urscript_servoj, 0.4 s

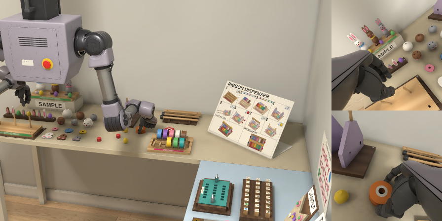R joints -9 11 94 22 -46 17, 441 -294 817, 7 36 -93, 97 -23 -2, 33, tips 15 13 125, 23 78 126, 5 43 74, -11 40 66, -27 38 59. L joints -33 25 138 9 -67 20, 313 323 975, 0 0 -100, -100 0 0, 20, tips 15 -30 125, 22 -65 126, 5 -64 125, -11 -40 67, -27 -37 59. Torso joints 577. Base. Camera -1583 -865 1849, 90 19 -40, 21 -98 0
servoj([-0.1547, 0.1983, 1.6457, 0.3916, -0.7959, 0.2940]) # right
rq_move(166) # right
set_thumb([0.015, 0.013, 0.125]) # right
set_index([0.023, 0.078, 0.126]) # right
set_middle([0.005, 0.043, 0.074]) # right
set_ring([-0.011, 0.040, 0.066]) # right
set_little([-0.027, 0.038, 0.059]) # right
servoj([-0.5754, 0.4353, 2.4114, 0.1579, -1.1643, 0.3491]) # left
rq_move(202) # left
set_thumb([0.015, -0.030, 0.125]) # left
set_index([0.022, -0.065, 0.126]) # left
set_middle([0.005, -0.064, 0.125]) # left
set_ring([-0.011, -0.040, 0.067]) # left
set_little([-0.027, -0.037, 0.059]) # left
set_torso([0.577])
set_base([0.000, 0.000, 0.0000])

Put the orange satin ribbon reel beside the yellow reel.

servoj([-0.1698, 0.2040, 1.6944, 0.3622, -0.8271, 0.3176]) # right
rq_move(213) # right
set_thumb([0.018, 0.047, 0.116]) # right
set_index([0.020, 0.043, 0.114]) # right
set_middle([0.005, 0.043, 0.070]) # right
set_ring([-0.011, 0.040, 0.061]) # right
set_little([-0.027, 0.038, 0.056]) # right
servoj([-0.5756, 0.4338, 2.4115, 0.1575, -1.1644, 0.3480]) # left
rq_move(201) # left
set_thumb([0.015, -0.029, 0.125]) # left
set_index([0.022, -0.064, 0.126]) # left
set_ring([-0.011, -0.041, 0.066]) # left
set_base([0.000, 0.000, 0.0004])
